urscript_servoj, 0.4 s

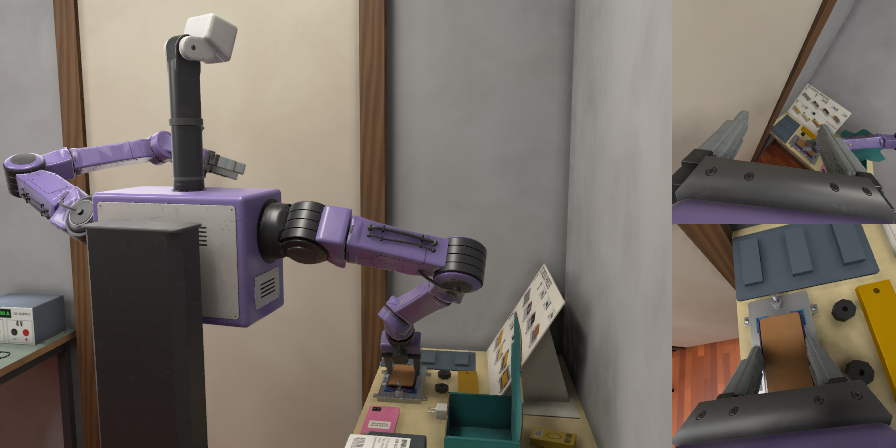R joints 49 77 93 113 20 42 48, 488 -327 843, 57 8 -82, 14 -99 0, 59. L joints 146 69 53 115 132 35 -26, 533 151 1332, 54 -78 -32, -77 -61 20, 94. Torso joints 834. Base. Camera -1095 -721 1446, 93 34 -14, 34 -94 -1
servoj([0.8608, 1.3367, 1.6189, 1.9805, 0.3405, 0.7321, 0.8366]) # right
rq_move(95) # right
servoj([2.5547, 1.2093, 0.9206, 2.0076, 2.3041, 0.6088, -0.4559]) # left
rq_move(0) # left
set_torso([0.834])
set_base([0.000, 0.000, 0.0000])

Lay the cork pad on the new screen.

servoj([0.8567, 1.3280, 1.6165, 1.9731, 0.3271, 0.7331, 0.8531]) # right
rq_move(54) # right
set_base([0.000, 0.000, 0.0003])
